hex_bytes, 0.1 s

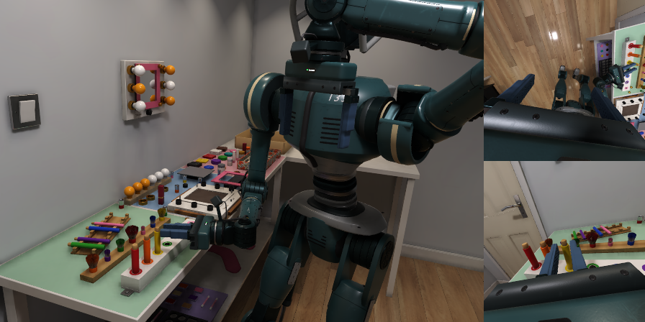R -177 450 868, -100 4 6, 6 1 100, 22. L 128 118 606, 0 100 0, -70 0 71, 110. Base. Camera 556, 1 27 96, 100 -5 0

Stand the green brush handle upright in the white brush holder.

88D80580980271980BCC3800800800800800800000800800800
